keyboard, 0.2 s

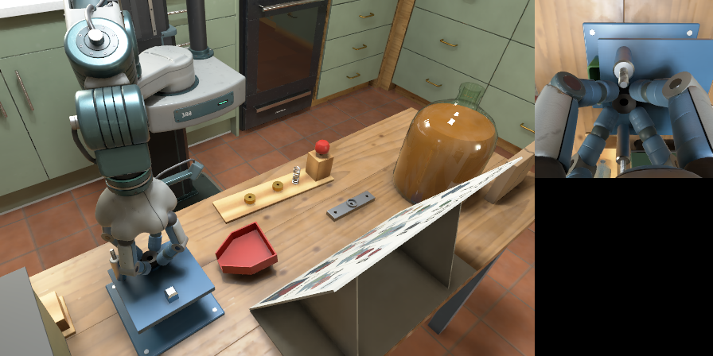R -167 505 373, 0 100 0, -14 0 -99, 23, tips 0 -21 157, 21 0 158, 0 22 157, -21 0 158. Base. Camera 1354, 3 66 75, 100 -5 0

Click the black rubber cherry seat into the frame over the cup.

> d1 r9 z11 thumb 0 -6 0 index 6 0 0 middle 0 6 0 ring -6 0 0
